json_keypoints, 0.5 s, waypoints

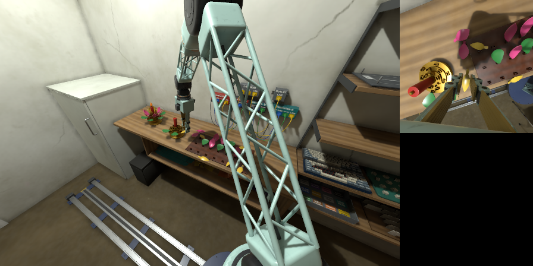R 859 3 117, 0 0 -100, -97 -24 0, 24. Base. Head -20 37. Camera 62 181 682, 75 -27 -60, -34 -94 0
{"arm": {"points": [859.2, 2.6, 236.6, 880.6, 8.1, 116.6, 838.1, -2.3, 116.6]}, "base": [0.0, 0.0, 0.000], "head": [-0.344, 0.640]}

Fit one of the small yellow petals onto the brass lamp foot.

{"arm": {"points": [877.3, 15.8, 286.6, 889.1, 33.0, 166.6, 865.9, -1.5, 166.6]}, "base": [-0.1, 0.1, 0.000]}
